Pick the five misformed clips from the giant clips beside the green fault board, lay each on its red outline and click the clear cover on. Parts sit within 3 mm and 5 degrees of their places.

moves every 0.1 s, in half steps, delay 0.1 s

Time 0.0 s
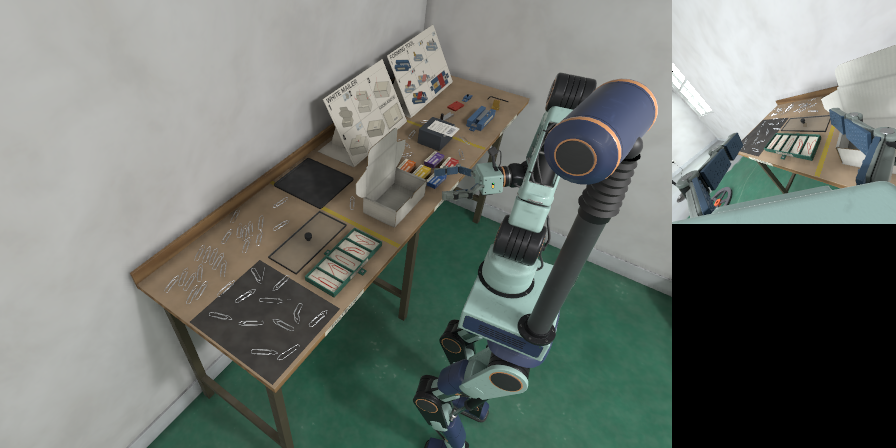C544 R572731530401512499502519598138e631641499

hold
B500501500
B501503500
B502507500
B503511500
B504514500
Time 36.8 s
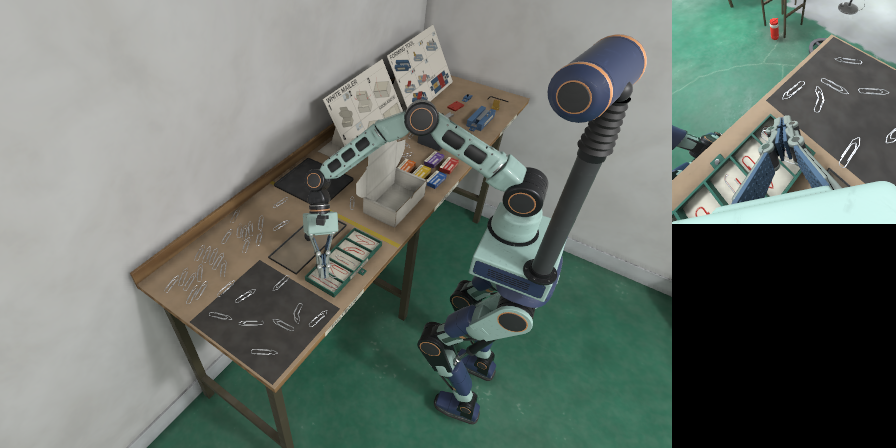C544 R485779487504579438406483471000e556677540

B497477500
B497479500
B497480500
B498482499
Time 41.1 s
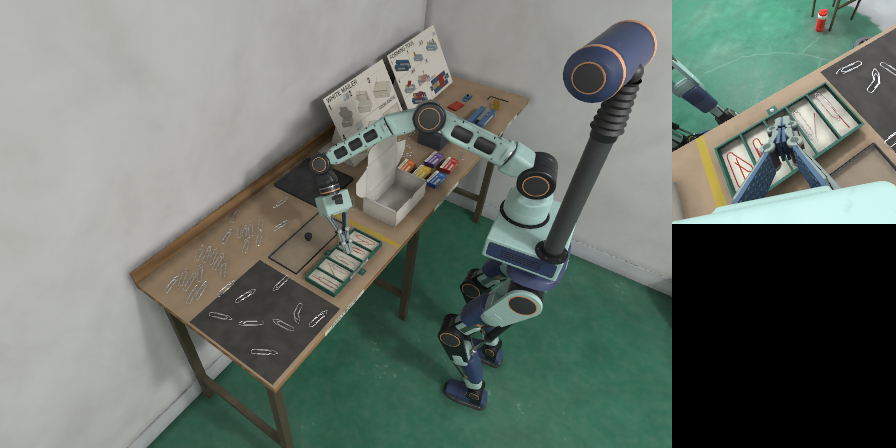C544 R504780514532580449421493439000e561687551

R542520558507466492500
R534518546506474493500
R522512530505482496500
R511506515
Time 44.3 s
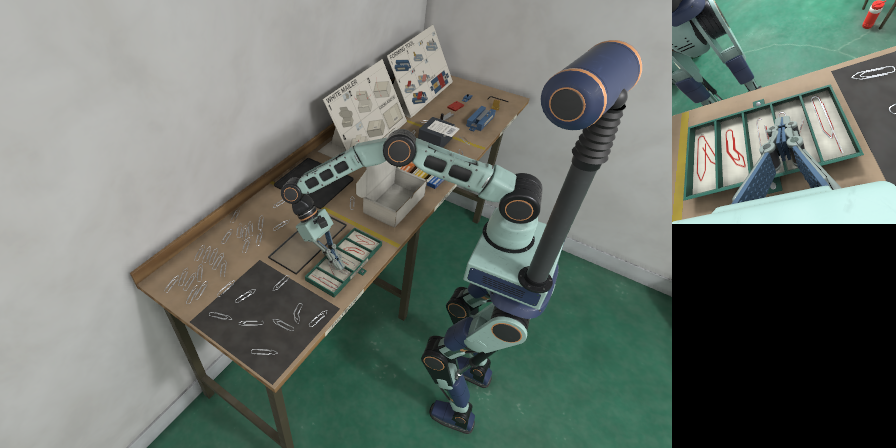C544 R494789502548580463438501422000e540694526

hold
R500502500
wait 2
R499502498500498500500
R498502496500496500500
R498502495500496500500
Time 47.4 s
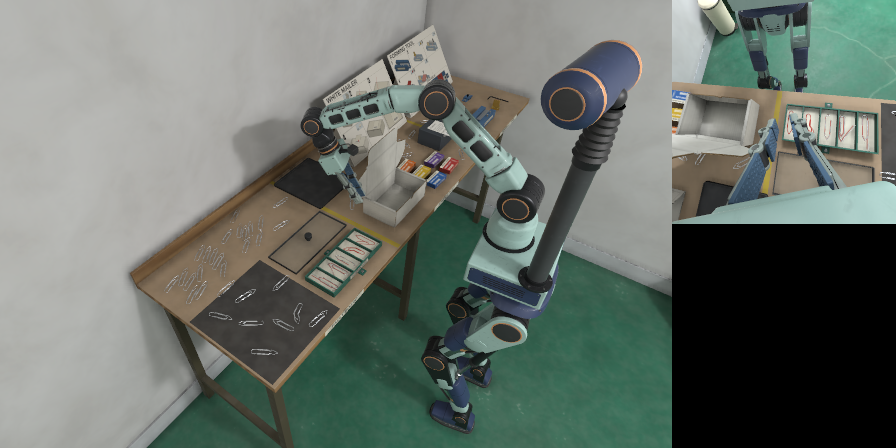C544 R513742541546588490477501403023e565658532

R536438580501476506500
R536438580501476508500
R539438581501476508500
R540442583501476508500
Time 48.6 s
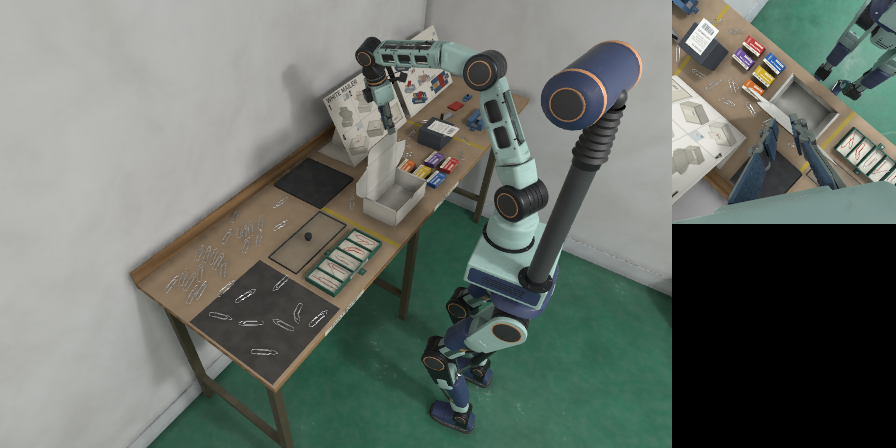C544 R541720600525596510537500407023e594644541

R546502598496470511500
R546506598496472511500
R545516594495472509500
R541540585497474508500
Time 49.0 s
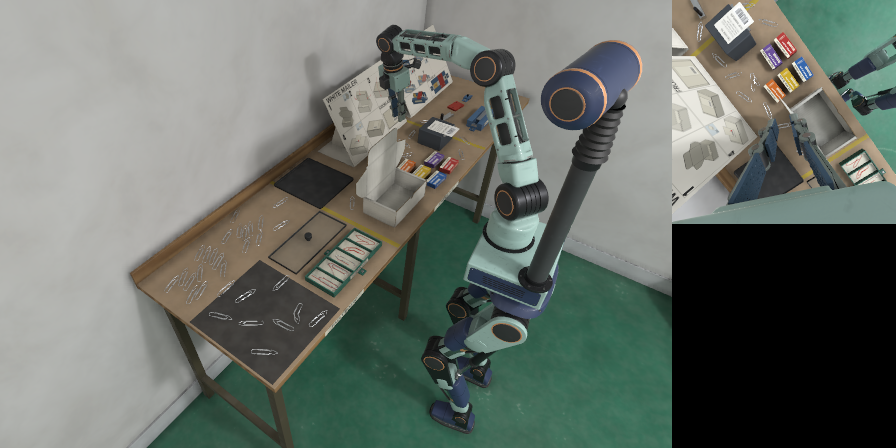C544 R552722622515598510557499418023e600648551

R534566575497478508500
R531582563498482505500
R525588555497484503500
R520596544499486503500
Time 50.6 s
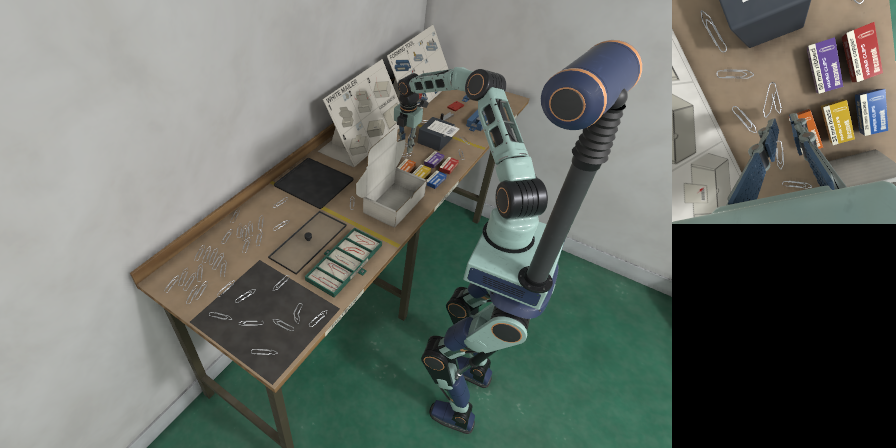C544 R565778648505600507577500436023e607675576

R507524521
R511538528
R513544529500502500500
R511542524
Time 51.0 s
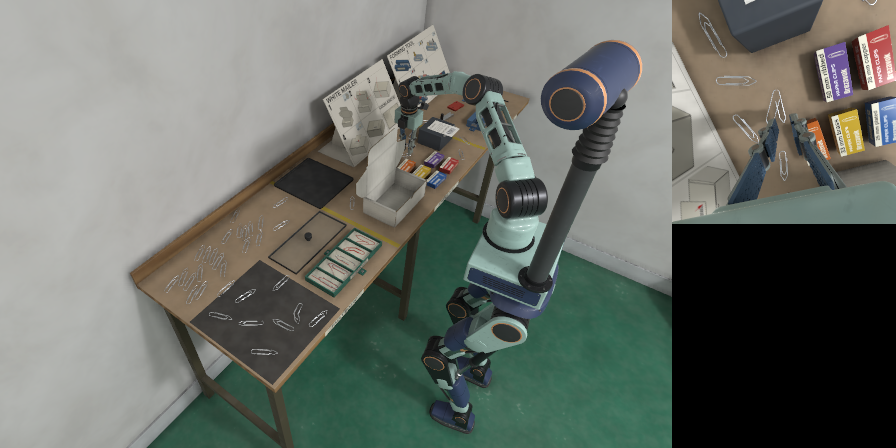C544 R567785653506600506576500436023e606683580

R506536517
R501526508
R501518502
R500508500
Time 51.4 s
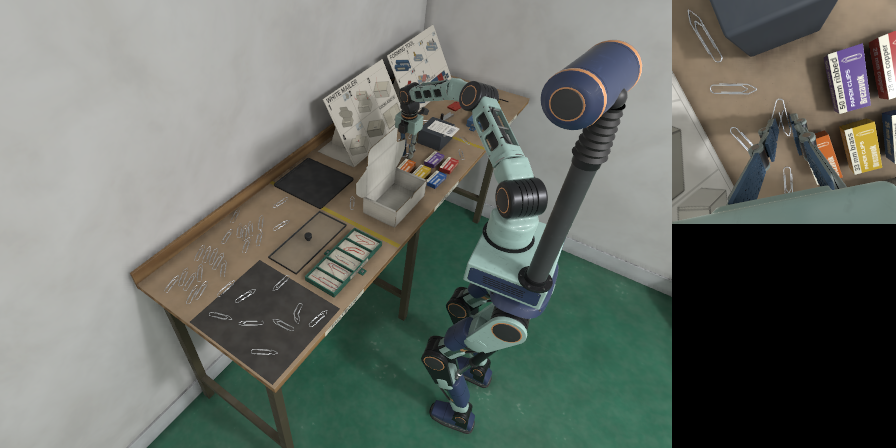C544 R567791656506600506576500435023e605688581

hold
hold
R500500500
R500498500
hold
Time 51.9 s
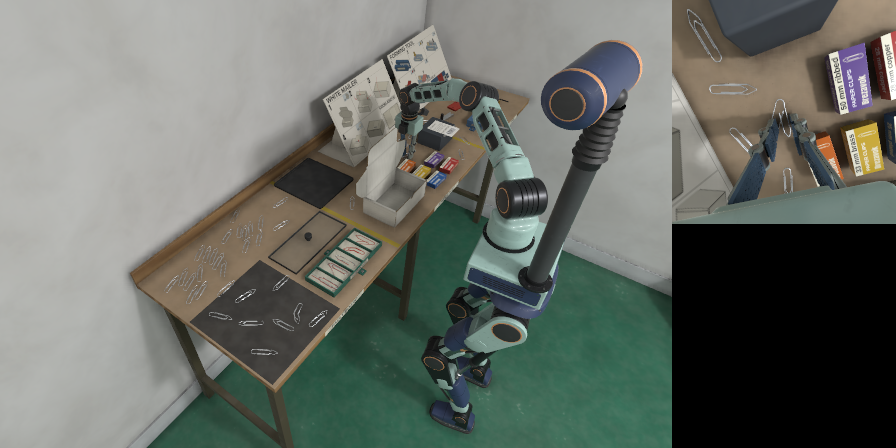C544 R567791656506600507576500435023e605688581

hold
hold
R500500500500500500477
hold
hold
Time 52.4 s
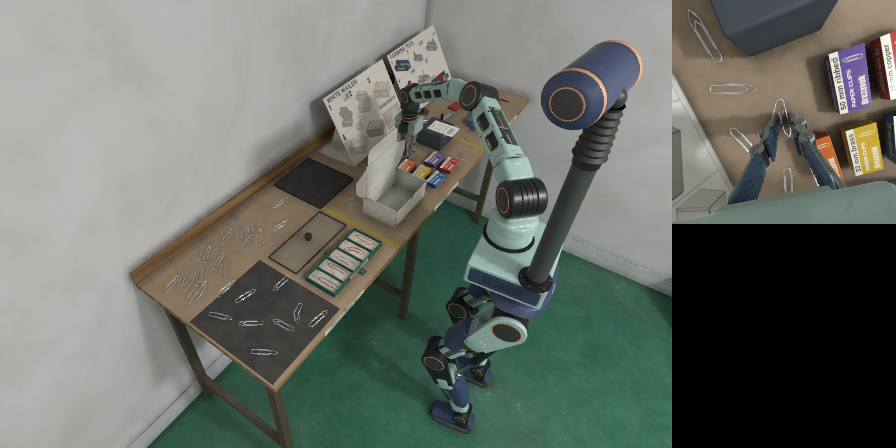C544 R567791656506600507576500435013e605688581

hold
hold
hold
hold
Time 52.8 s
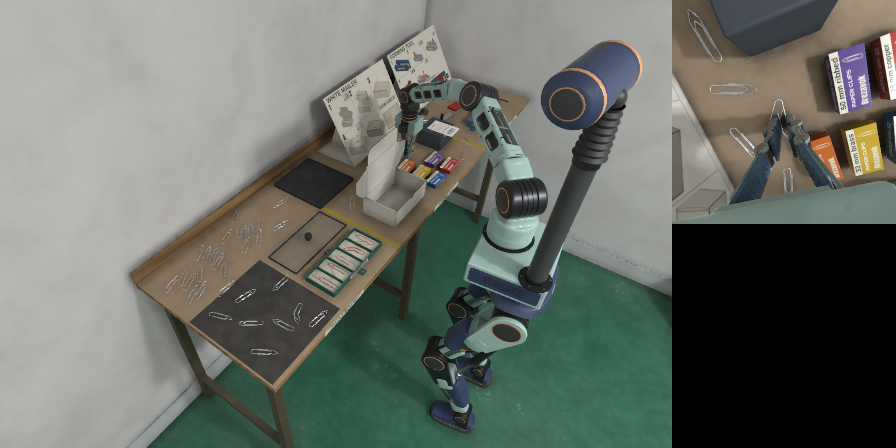C544 R567791656506600507576500435011e605688581

hold
R501478497
R502452495
R506426484499502498500
R511412471499506498500
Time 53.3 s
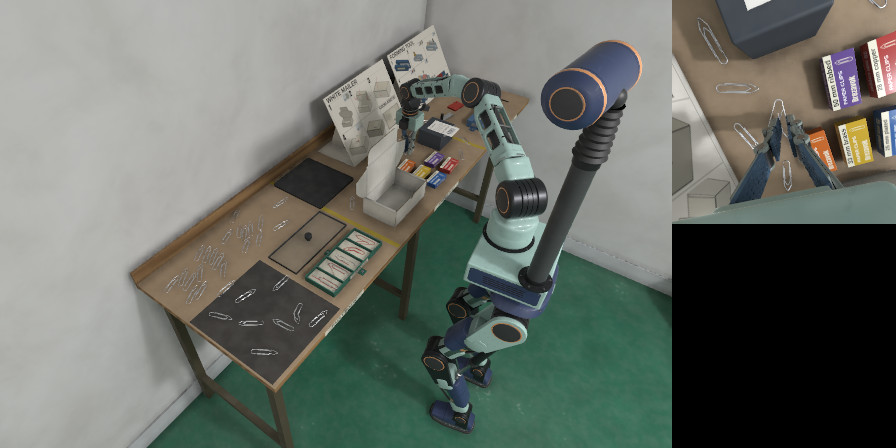C544 R568782654506600507576500435011e606681579

R516406453497508499500
R520408443496508500500
R519412441496510500500
R518408439495510498500
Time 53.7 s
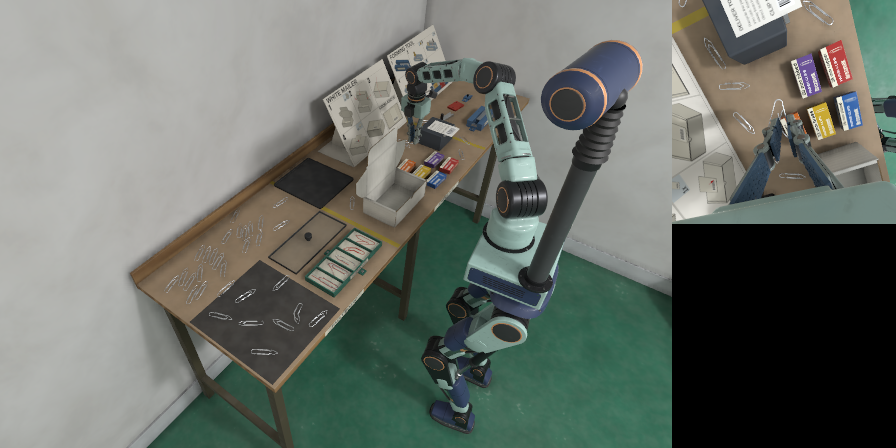C544 R572762643506600506571500430011e612663568

R516408438495510498500
R516410438495512498500
R513418432495512498500
R511430423496514500500
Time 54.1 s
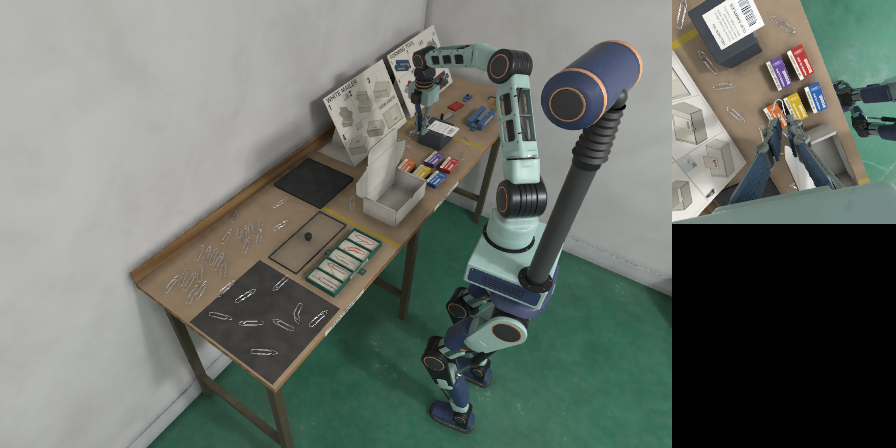C544 R575742628507600503565498424011e615649555

R511468407496516500500
R508506397493520499500
R501528396493520499500
R495536397493520499500
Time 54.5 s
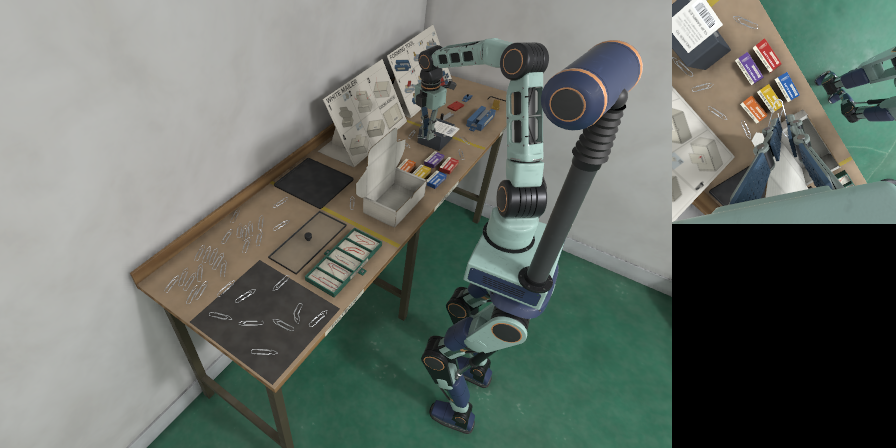C544 R577741607507600499554495416011e617638540

R488538396493522499500e500480456
R480536397494522501500e498484461
R473536400494522501500e491486467
R464538400494522501500e488490474
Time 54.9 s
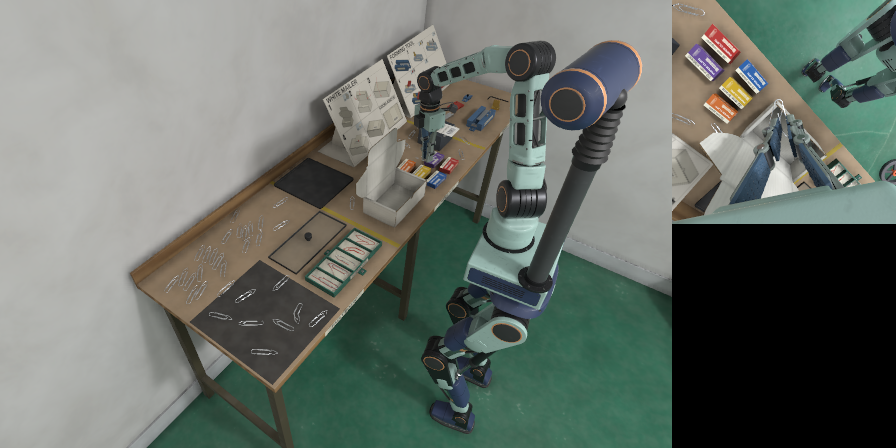C544 R573749584507600494539492408011e616634530

R456538408494522501500
R451536410494522501500
R443536414494520501500
R435536420496520502500
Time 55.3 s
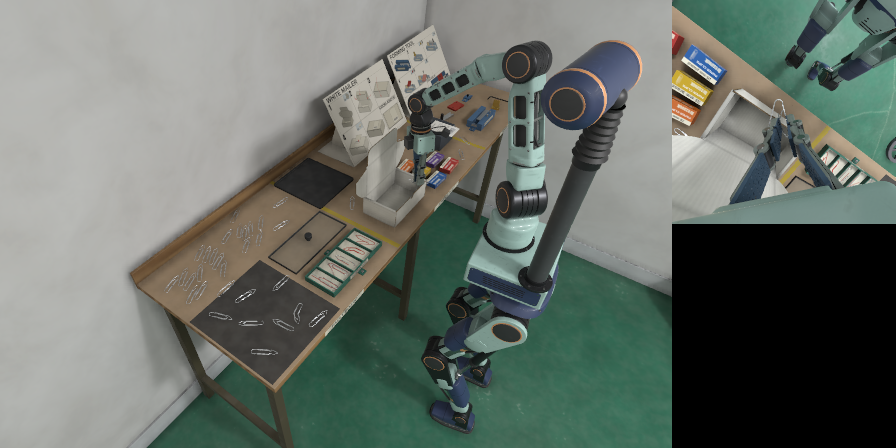C544 R561758564506599490523489403011e611634528

R429534427496520502500
R424534429495520502500
R420534435495520504500
R417538437495520504500
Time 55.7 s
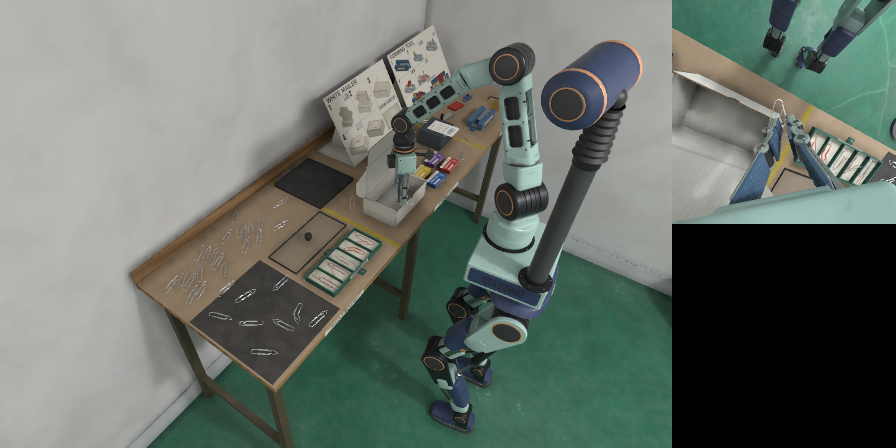C544 R545765549503599487508486401011e602637532

R415542442495518504500
R416544450497516503500
R418544456497516503500
R421542461497514503500
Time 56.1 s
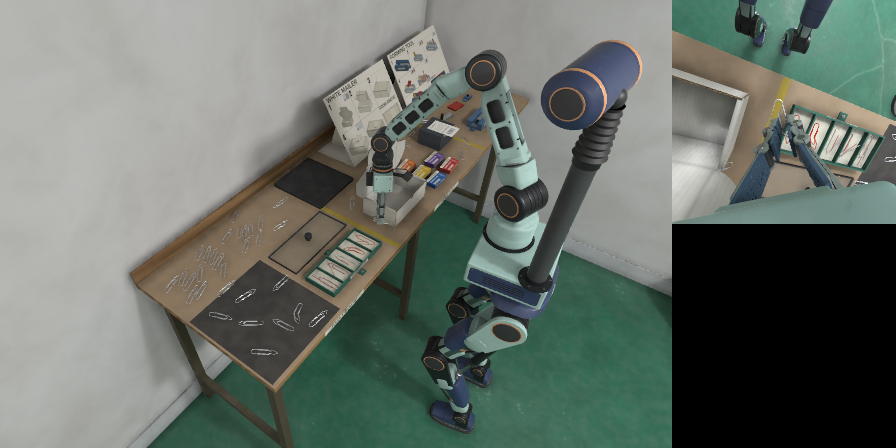C544 R526775537500599484495484401011e587645537

R438532471497512503500
R459520481499508503500
R479508492
hold
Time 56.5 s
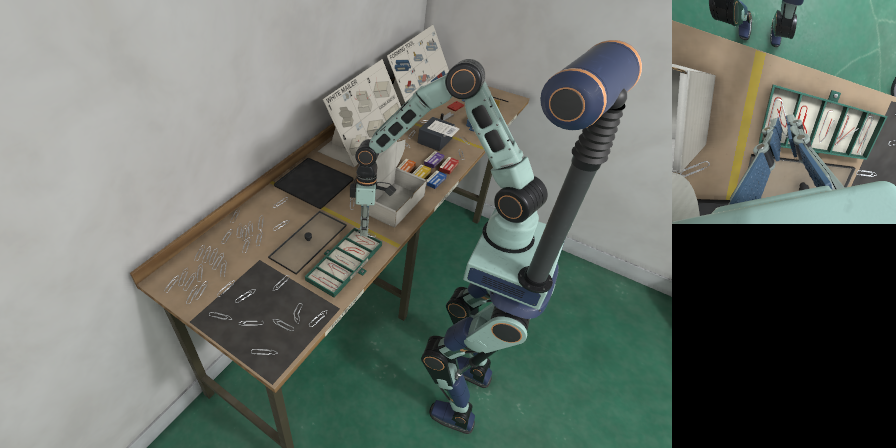C544 R516781532497599483490483402011e579649538

hold
hold
R500500500
hold
R500508500
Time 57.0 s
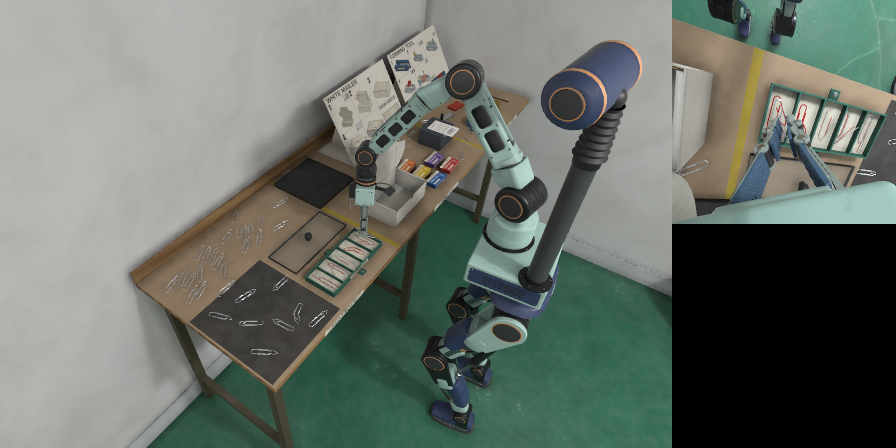C544 R516780532497598483490483402011e579649538

R500520500502502499500e492512510
R500528500e487514510
R499528498
R499524498
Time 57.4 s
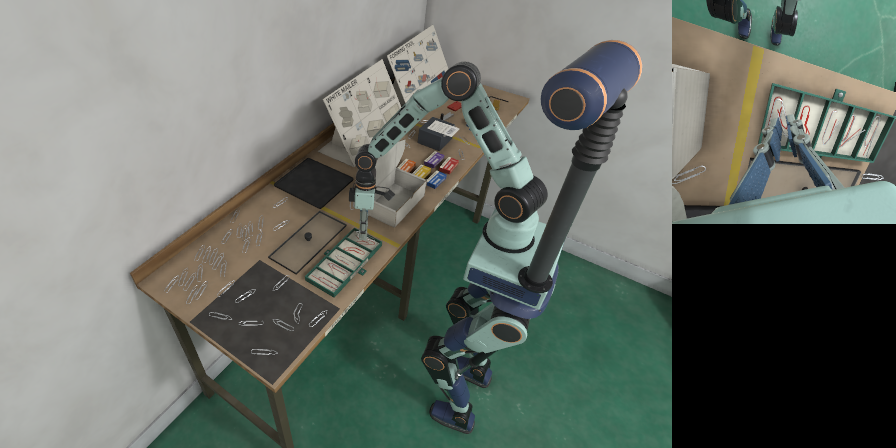C544 R516786532497599484489483402011e577652540

R500518500
R500512500
hold
hold
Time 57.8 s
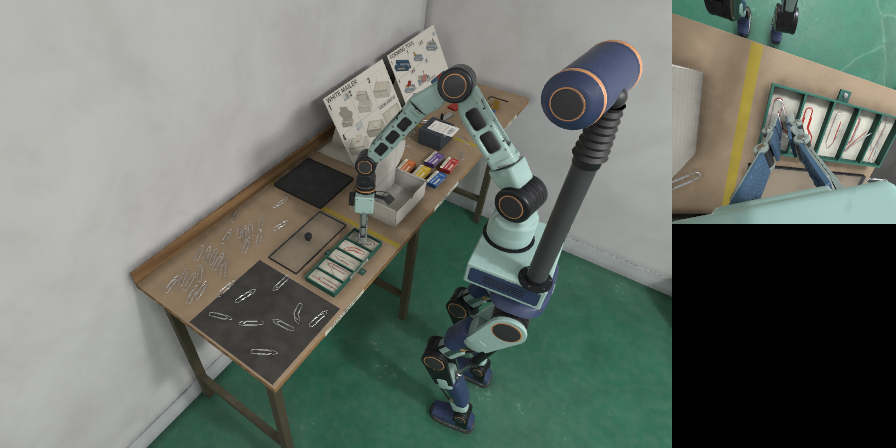C544 R516788532497599484489484402011e575653540

R503500501
R504498500
hold
hold
hold
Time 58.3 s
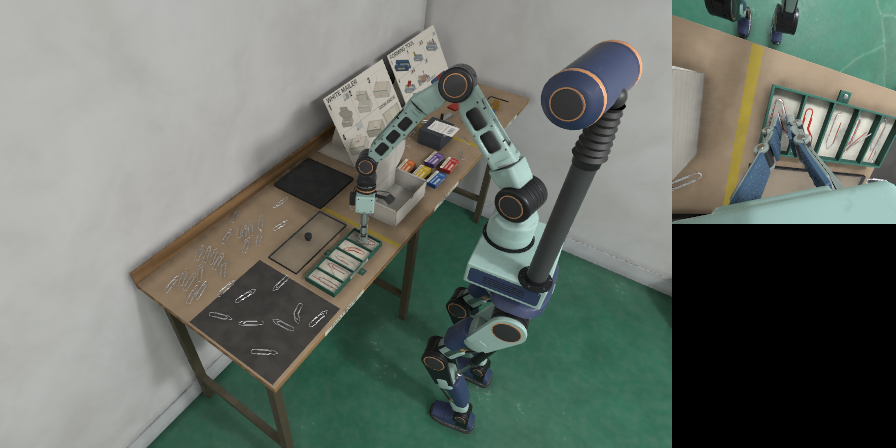C544 R516788532497599484489484402011e576653540

R500500500499500498510
R500500500499500498508
hold
hold
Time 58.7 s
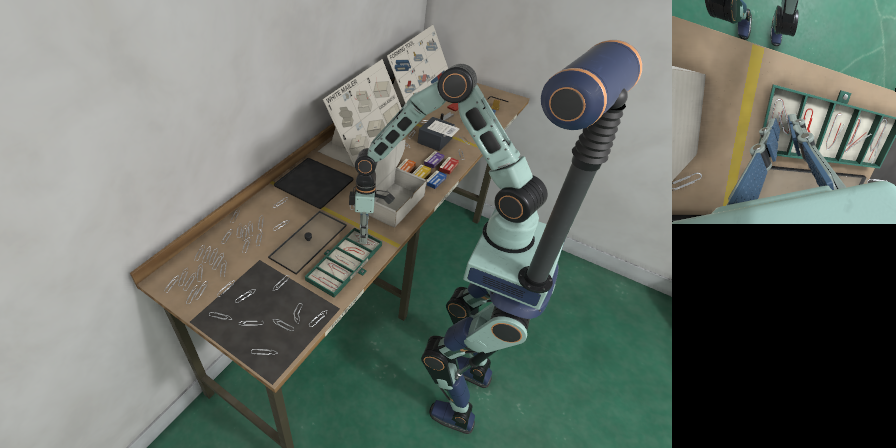C544 R516788532498599483489483402019e576653540

hold
hold
R499478498502502499500
R498456495502504499500
R492450482500514496500
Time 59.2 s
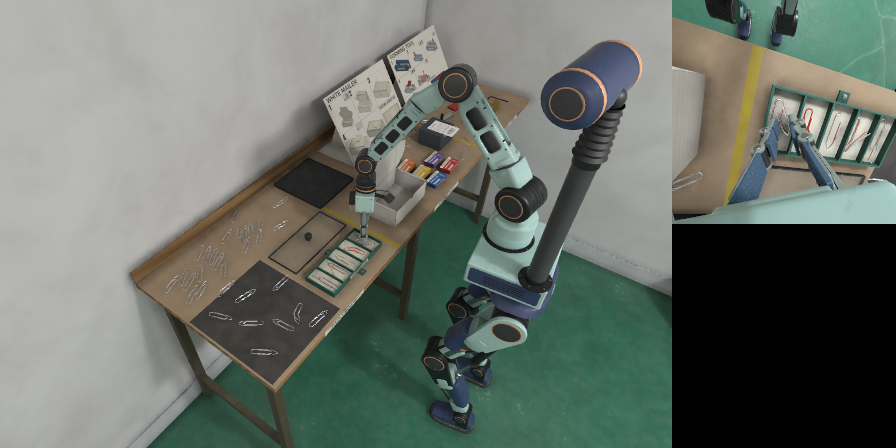C544 R516785532498599484488484402019e578651538

R484458470500524491500
R477476460501530487500
R478492457498534486500
R478498455498536486500
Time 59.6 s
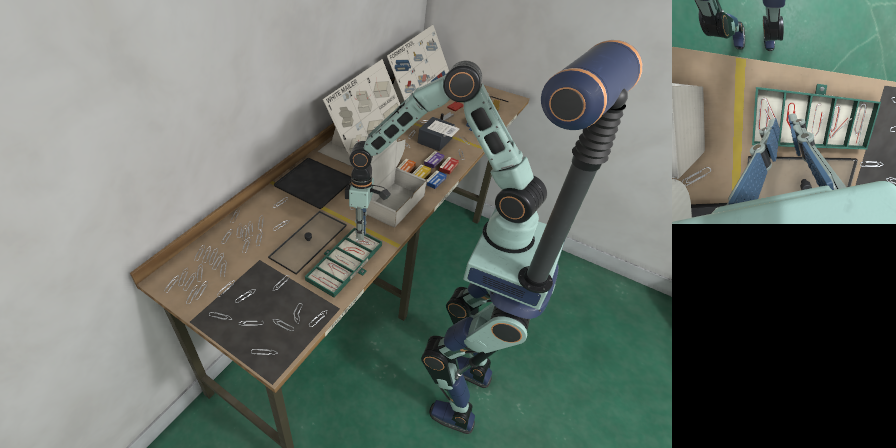C544 R512777525502599484468486406019e574649531

R478498455498534486500
R477498453496534486500
R476498456494534487500
R478498455494536487500
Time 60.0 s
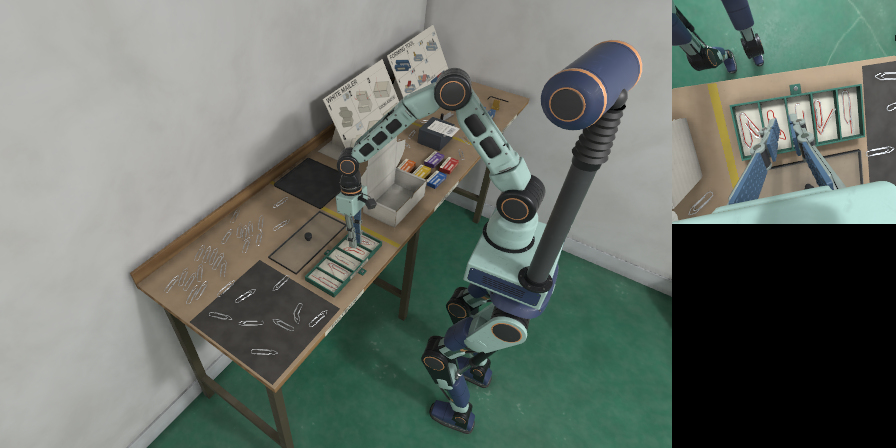C544 R507777515508598481443488419019e568652526

R477498453495536489500
R478498455493534490500
R478498455491534489500
R476498456491534491500
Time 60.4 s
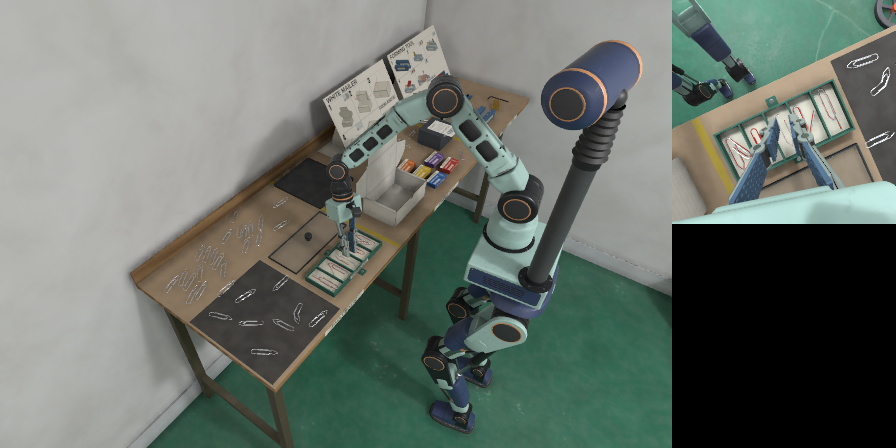C544 R502776505510596473422491438019e563655523

R478498455491534491500
R477500453490536492500
R475502454488536492500
R475504454488536492500
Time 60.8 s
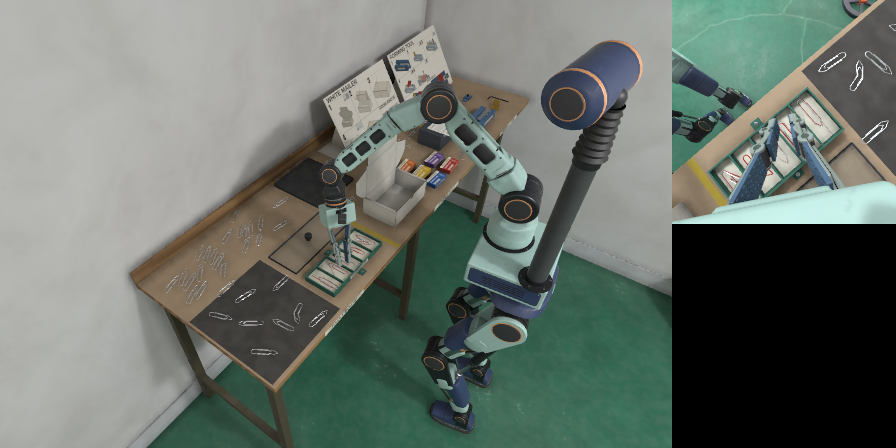C544 R497776495508593464408493461019e560658521

R477504453488536492500
R475502454487536495500
R476502456488534497500
R476504456488534497500e497506508
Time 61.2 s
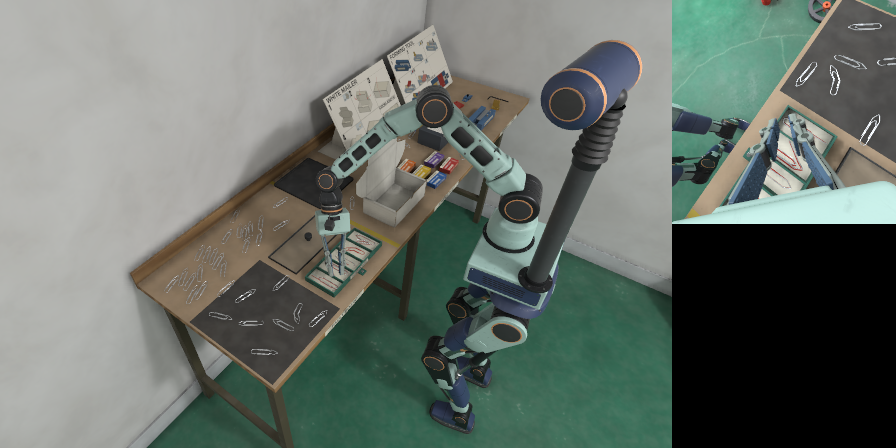C544 R491777485502589454401496488019e558659521

R475504454488534497500
R475504454486536498500
R476504456487536499500
R477508458487534499500
